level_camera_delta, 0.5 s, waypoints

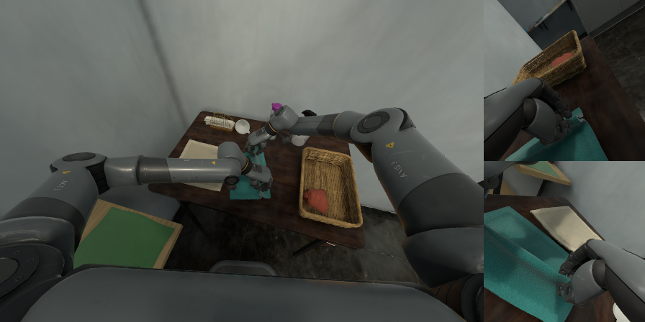R 65 589 494, 0 100 -1, -100 0 -5, 3, tips 17 39 122, 25 58 123, 6 59 124, -13 55 121. L 74 584 307, 5 100 -1, -100 5 -4, 0, tips 17 -41 121, 24 -58 124, 6 -58 124, -13 -55 121. Base. Head 3 53. Camera 1356, 0 80 60, 100 0 0

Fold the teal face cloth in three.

R440481500501500486497t501508498i500496499m500498499r500499500 L441482496500500491500t501494498i500504499m500502499r500499500 B500500500
